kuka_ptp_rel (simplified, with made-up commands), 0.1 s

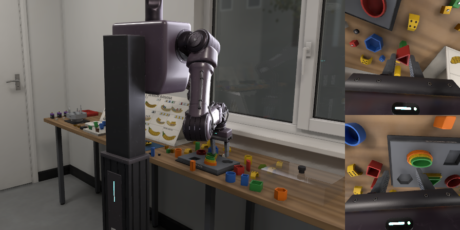R joints -25 13 -19 121 4 -83 19, 338 -150 87, 18 1 -98, 0 100 1, 61. L joints 55 27 -72 81 -78 -39 142, 512 110 110, 18 3 -98, -16 99 0, 29. Torso joints 826. Base. Camera -961 -956 556, 75 63 -19, 65 -76 1

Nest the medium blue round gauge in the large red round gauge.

R: PTP_REL {A1 -3.76, A2 0.07, A3 2.48, A4 1.91, A5 1.30, A6 1.33, A7 0.69}
L: PTP_REL {A1 0.85, A2 -1.19, A3 -2.32, A4 1.26, A5 0.38, A6 0.48, A7 -0.94}
L: GRIP(0.0)
